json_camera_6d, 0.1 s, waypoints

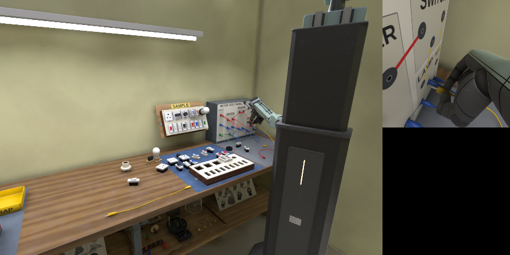R 509 -25 1725, -21 80 57, 84 -14 52, 0, tips 24 42 129, 25 67 131, 8 53 78, -13 51 69. Base. Camera 551, 0 -96 -26
{"arm": {"position": [0.509, -0.025, 1.725], "rotation": [-0.497, -0.587, 0.639, 0.841, -0.144, 0.521], "gripper": 0.000, "thumb": [0.024, 0.042, 0.129], "index": [0.025, 0.067, 0.131], "middle": [0.008, 0.053, 0.078], "ring": [-0.013, 0.051, 0.069]}, "base": [0.000, 0.000, 0.000]}

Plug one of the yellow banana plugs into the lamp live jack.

{"arm": {"position": [0.499, -0.029, 1.738], "rotation": [-0.493, -0.574, 0.653, 0.846, -0.141, 0.515], "gripper": 0.000, "thumb": [0.024, 0.045, 0.127], "index": [0.026, 0.063, 0.129], "middle": [0.008, 0.054, 0.076], "ring": [-0.013, 0.051, 0.069]}, "base": [0.000, 0.000, 0.000]}
